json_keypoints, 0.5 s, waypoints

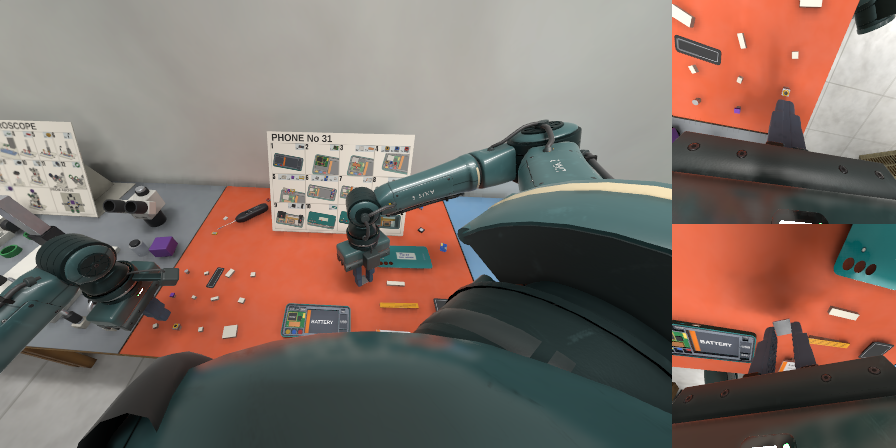R 290 -262 57, -21 4 -98, -17 -99 0, 20. L 456 154 79, 1 0 -100, -79 62 -1, 0. Base. Head -34 47. Camera 95 -45 557, 56 -39 -73, -56 -83 0
{"right": {"points": [314.8, -265.9, 174.0, 293.4, -242.1, 56.7, 286.7, -281.1, 56.7]}, "left": {"points": [455.7, 154.2, 198.8, 448.5, 159.9, 78.7, 464.2, 147.5, 78.9]}, "base": [0.0, 0.0, 0.000], "head": [-0.599, 0.820]}

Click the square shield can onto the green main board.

{"right": {"points": [335.3, -126.6, 173.1, 304.0, -119.2, 55.9, 320.1, -154.0, 55.6]}, "left": {"points": [455.7, 154.3, 198.7, 448.2, 160.0, 78.6, 464.3, 147.4, 78.8]}, "base": [0.0, 0.2, 0.000], "head": [-0.597, 0.820]}
